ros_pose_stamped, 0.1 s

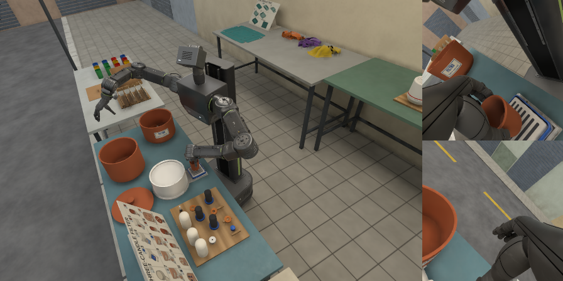R 523 -360 1032, -1 0 -100, 99 -17 -1, 81, tips 12 -11 103, 18 88 104, 3 90 105, -11 91 102, -23 86 87. L 298 158 813, 0 0 -100, 42 91 0, 46, tips 13 -11 104, 18 -69 105, 3 -70 105, -10 -64 102, -23 -65 92. Base. Camera 823 1033 1858, -46 -60 -66, -73 68 -11
right_pose: {position: {x: 0.5227, y: -0.3604, z: 1.0321}, orientation: {x: -0.765, y: -0.644, z: 0.002, w: 0.002}}
right_gripper: {position: 0.0806}
right_thumb: {thumb_x: 0.0124, thumb_y: -0.0113, thumb_z: 0.1029}
right_index: {index_x: 0.0177, index_y: 0.0885, index_z: 0.1044}
right_middle: {middle_x: 0.0030, middle_y: 0.0900, middle_z: 0.1054}
right_ring: {ring_x: -0.0109, ring_y: 0.0910, ring_z: 0.1021}
right_little: {little_x: -0.0231, little_y: 0.0860, little_z: 0.0868}
left_pose: {position: {x: 0.2975, y: 0.1581, z: 0.8129}, orientation: {x: 0.216, y: 0.976, z: -0.002, w: 0.001}}
left_gripper: {position: 0.0464}
left_thumb: {thumb_x: 0.0130, thumb_y: -0.0107, thumb_z: 0.1043}
left_index: {index_x: 0.0178, index_y: -0.0694, index_z: 0.1055}
left_middle: {middle_x: 0.0032, middle_y: -0.0700, middle_z: 0.1053}
left_ring: {ring_x: -0.0104, ring_y: -0.0635, ring_z: 0.1022}
left_little: {little_x: -0.0232, little_y: -0.0654, little_z: 0.0921}
base: {forward: 0.0000, left: 0.0000, turn_left: 0.000}

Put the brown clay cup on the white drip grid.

right_pose: {position: {x: 0.5226, y: -0.3606, z: 1.0321}, orientation: {x: -0.765, y: -0.644, z: 0.002, w: 0.002}}
right_thumb: {thumb_x: 0.0123, thumb_y: -0.0114, thumb_z: 0.1032}
right_index: {index_x: 0.0177, index_y: 0.0893, index_z: 0.1042}
right_middle: {middle_x: 0.0030, middle_y: 0.0903, middle_z: 0.1053}
right_ring: {ring_x: -0.0108, ring_y: 0.0909, ring_z: 0.1021}
right_little: {little_x: -0.0237, little_y: 0.0885, little_z: 0.0850}
left_pose: {position: {x: 0.2967, y: 0.1593, z: 0.8025}, orientation: {x: 0.219, y: 0.976, z: 0.002, w: 0.000}}
left_gripper: {position: 0.0316}
left_thumb: {thumb_x: 0.0130, thumb_y: -0.0262, thumb_z: 0.1023}
left_index: {index_x: 0.0177, index_y: -0.0610, index_z: 0.1050}
left_middle: {middle_x: 0.0034, middle_y: -0.0634, middle_z: 0.1042}
left_ring: {ring_x: -0.0104, ring_y: -0.0630, ring_z: 0.1022}
left_little: {little_x: -0.0232, little_y: -0.0653, little_z: 0.0921}
base: {forward: -0.0001, left: 0.0002, turn_left: 0.000}
